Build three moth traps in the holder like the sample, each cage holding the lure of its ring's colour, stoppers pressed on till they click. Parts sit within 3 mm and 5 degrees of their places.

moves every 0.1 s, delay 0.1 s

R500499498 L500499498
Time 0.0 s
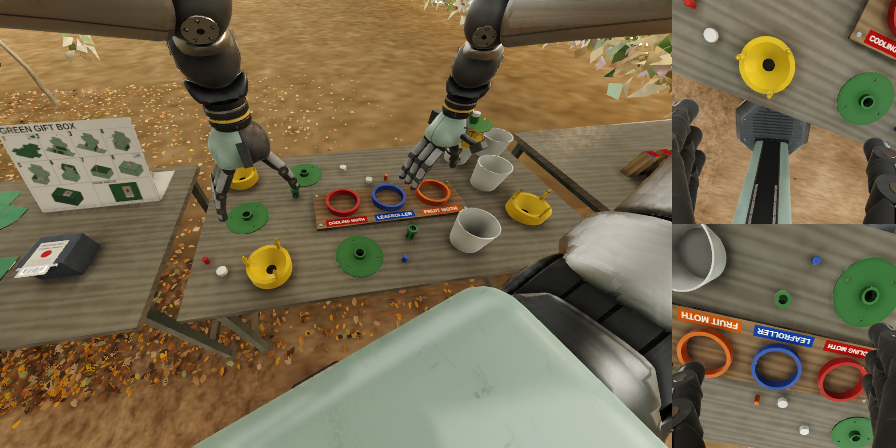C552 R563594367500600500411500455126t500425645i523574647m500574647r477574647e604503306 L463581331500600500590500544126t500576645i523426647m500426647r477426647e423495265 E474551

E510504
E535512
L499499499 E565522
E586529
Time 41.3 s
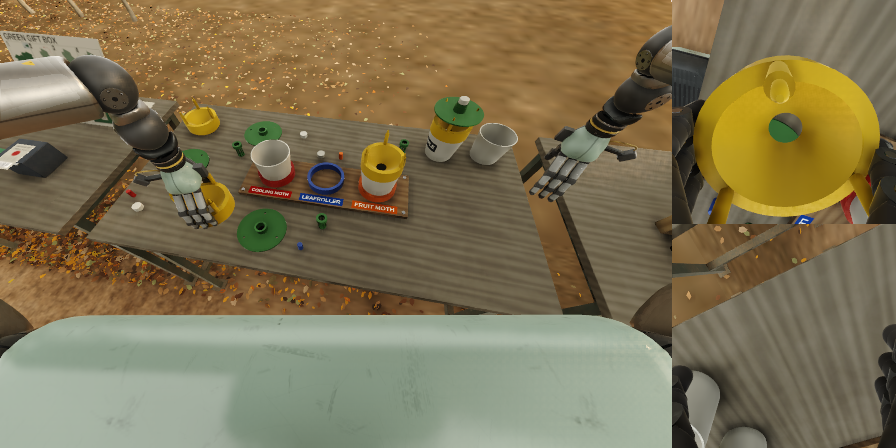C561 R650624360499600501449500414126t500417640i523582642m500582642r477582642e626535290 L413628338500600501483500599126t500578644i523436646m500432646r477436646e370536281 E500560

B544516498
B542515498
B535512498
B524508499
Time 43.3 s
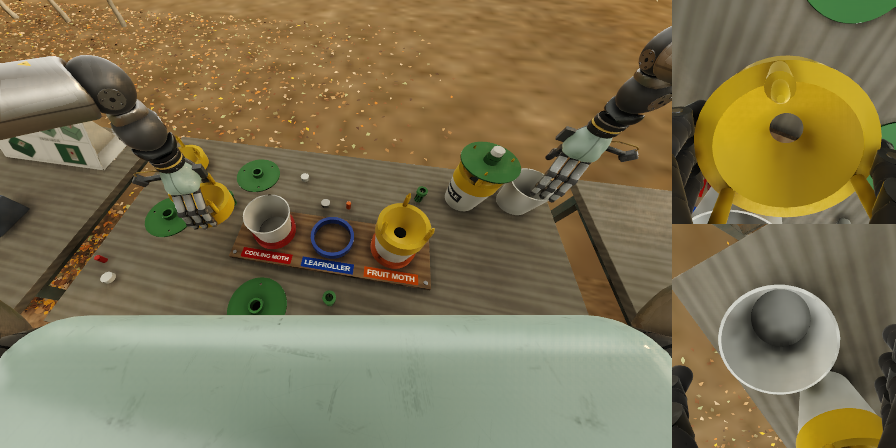C561 R650623359499600501449500414126t500417640i523582642m500582642r477582642e627534290 L414628337500600501483499599126t500578643i523436646m500433646r477437646e370536281 E500560

hold
hold
hold
hold
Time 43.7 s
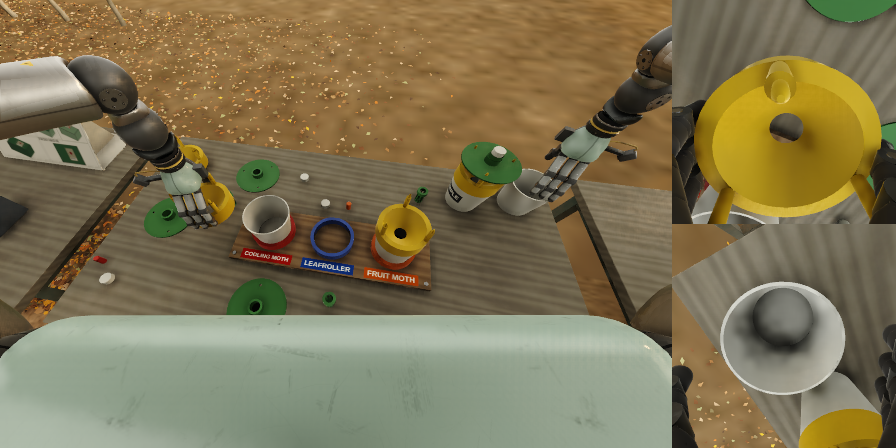C561 R650624359499600500450500414126t500417640i523582642m500582642r477582642e626534289 L414628336500600500483500599126t500578643i523436646m500433646r477437646e370536281 E500560

hold
R499505500 L500492500
R498512500500500499500 L502483499e502490500
R499519499 L506473498501500500500e504482499
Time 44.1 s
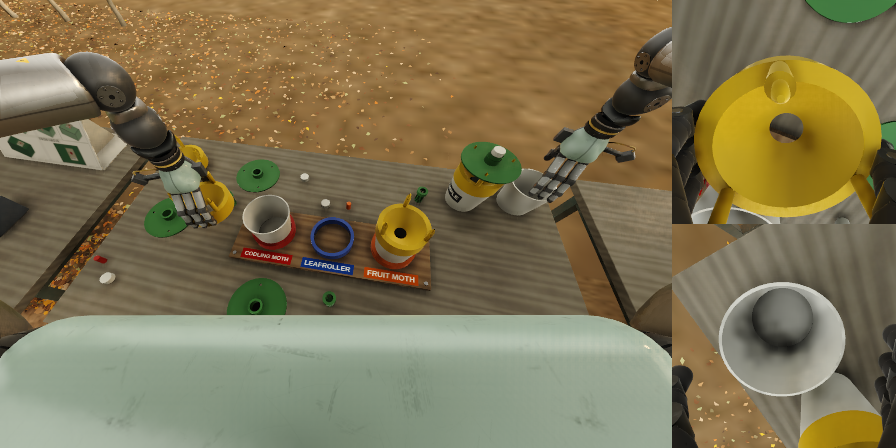C561 R650626359499600500450500414126t500417640i523582642m500582642r477582642e627535290 L414626337501600500483500599126t500578643i523436646m500433646r477437646e370536281 E500560

R500523498t500498500i500499501m500499501r500497502e500518504 L512467496e507476500
R500523498t500502502i500496503m500495503r500493504 L525467495501500501500e514471506
R500520498t500506504i500492505m500492505r500490504 L539472492e519470512
R500513499t500510505i500489504m500489504r500489503e499512504 L548483491501500500500e524477519
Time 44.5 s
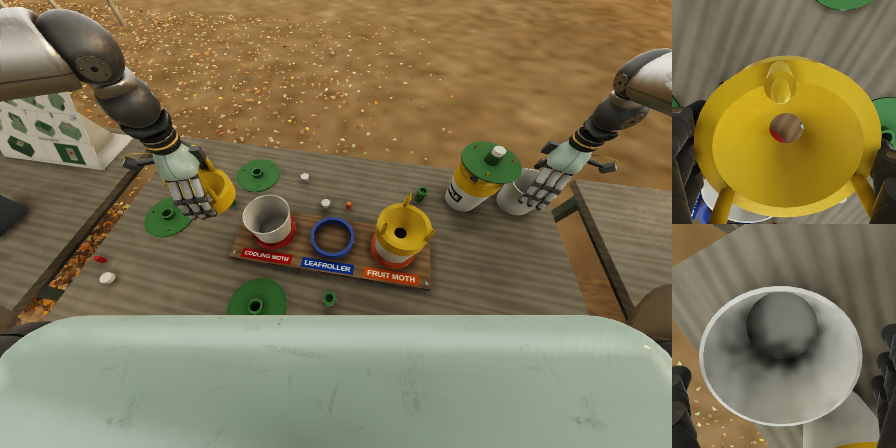C561 R650635359500600500449500414126t500416640i523580643m500580643r477578644e627541291 L422613335500600502483498598126t500578643i523436646m500433646r477437646e373526281 E500560

R500507499t500512504i500488503m500489503r500488502e499510503 L551496490e526486524
Rt500511503i500488501m500489501r500490501 L552504489e529491528
R499500499t500499499i500490500m500501500r500490500 L549508490501500500500
Rt500493497i500491499m500502500r500496499 L539512492
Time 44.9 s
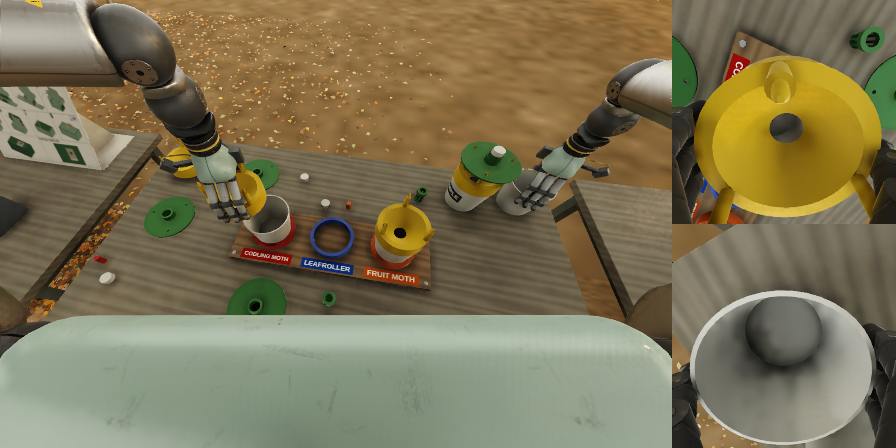C561 R650638359500600501449500414125t500426644i523565647m500569646r477565647e627544291 L444612331499600503483497598126t500578643i523436646m500433646r477437646e383518290 E500560

Rt500496500i500502500m500497501r500502500 L527515494
Rt500504502i500503500m500493501r500501500 L515515496
Rt500512505m500492501r500498501 L504512498501500499500
R498498498t500514505i500496501m500496501r500495501 L499506499
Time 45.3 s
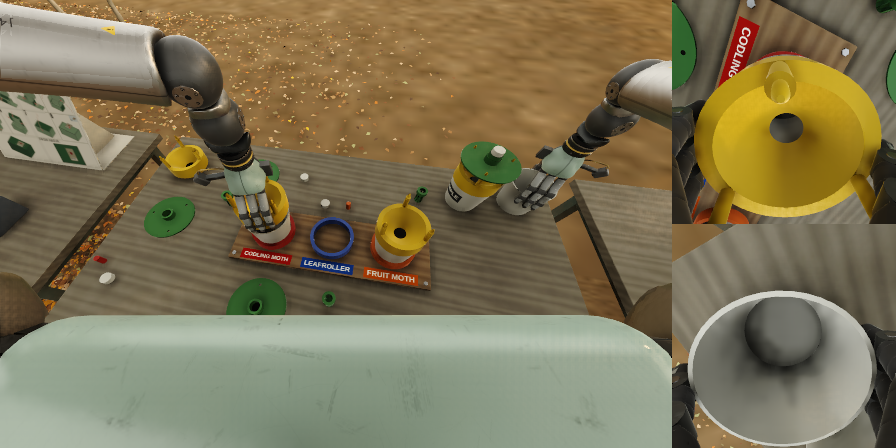C561 R650639359500600501449500414126t500421643i523565647m500569646r477564647e627544291 L455619329499600503483497598126t500578643i523436646m500433646r477437646e392519299 E500560

Rt500513505i500492501m500494501r500493501
Rt500512505m500492501
Ri500494501m500491502r500493501
hold
L498501499
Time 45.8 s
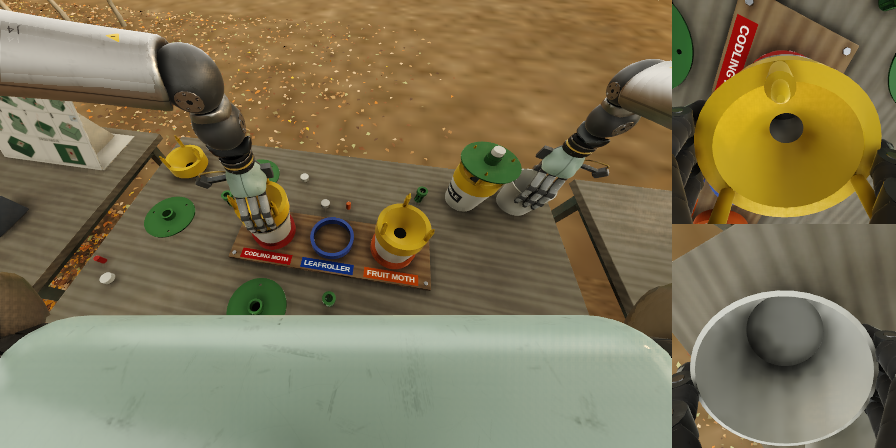C561 R650638359500600501449501414126t500424644i523563647m500567646r477562647e627544291 L455620329500600504482496598126t500578643i523436646m500433646r477437646e392520299 E500560

L498503499
L498504499
L499504499
L499504499
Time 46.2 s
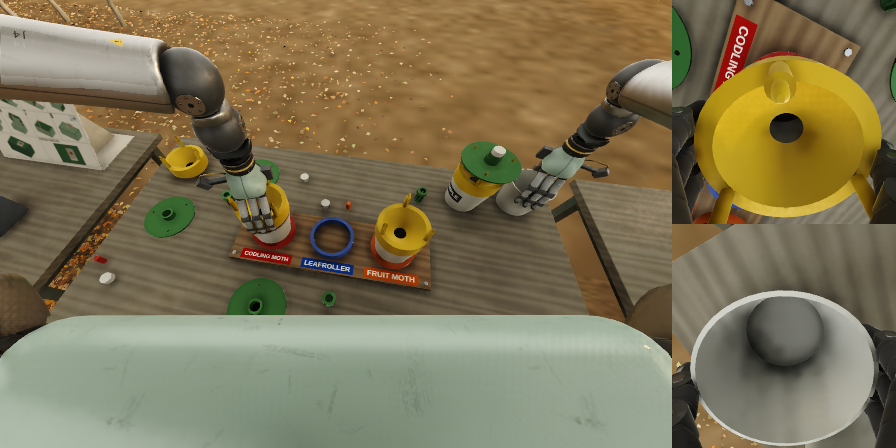C561 R650638359500600501449501414126t500424644i523563647m500568646r477562646e627544291 L455621329500600504483496598126t500578643i523436646m500433646r477437646e392521299 E500560

L499503499
L499503499
L499504499
L499504499
